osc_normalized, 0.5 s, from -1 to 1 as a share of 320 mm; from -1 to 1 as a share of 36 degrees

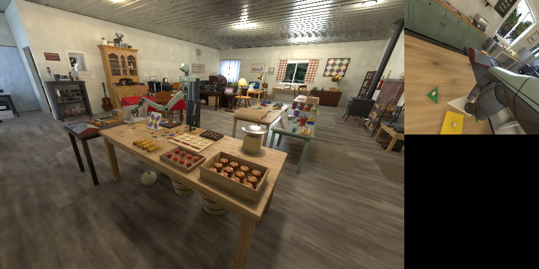R 700 -386 151, 2 -1 -100, 81 -58 2, 0, tips 20 42 148, 22 69 150, 8 53 80, -14 49 71. Base. Camera 1854 1596 756, -76 -53 -38, -59 81 3

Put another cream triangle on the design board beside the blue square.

[-0.305, 0.201, -0.057, -0.007, -0.005, -0.047, 1.00, 0.000, 0.000, 0.000, 0.000, 0.000, 0.000, 0.000, 0.000, 0.000, 0.000, 0.000, 0.000, 0.000, 0.000, 0.000]
